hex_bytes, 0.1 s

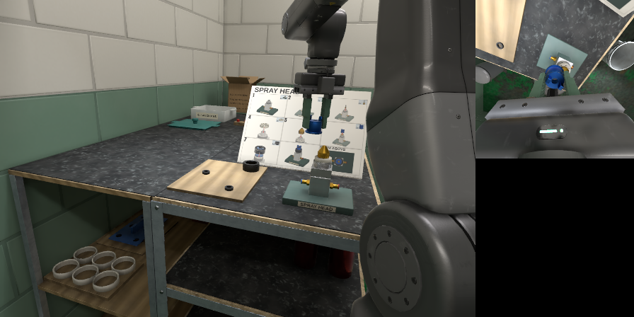R 197 126 724, -1 100 0, 98 1 19, 35. Base. Camera 1237, 1 30 96, 100 -3 0

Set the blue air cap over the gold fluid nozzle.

7AE8488227FA7FC759BC3800800800
